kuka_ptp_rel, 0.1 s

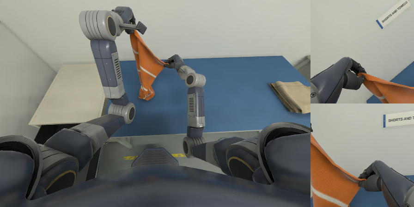R joints -13 18 14 100 25 -47 19, 609 -91 475, 48 63 -60, 87 -29 39, 0, tips 13 41 125, 22 52 126, 2 50 126, -13 47 122, -27 49 110. L joints -20 54 7 100 -7 -83 -3, 620 74 656, 54 -10 -83, -82 15 -55, 0, tips 14 -49 121, 23 -60 127, 4 -57 126, -13 -49 121, -27 -52 109. Torso joints 648. Base. Head -3 60. Camera 100 -4 904, 49 -2 -87, -5 -100 0

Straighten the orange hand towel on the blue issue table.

R: PTP_REL {A1 0.73, A2 2.05, A3 -0.15, A4 0.79, A5 -0.93, A6 -2.41, A7 -1.77}
L: PTP_REL {A1 0.45, A2 0.99, A3 0.17, A4 -0.33, A5 0.36, A6 -0.65, A7 -0.45}
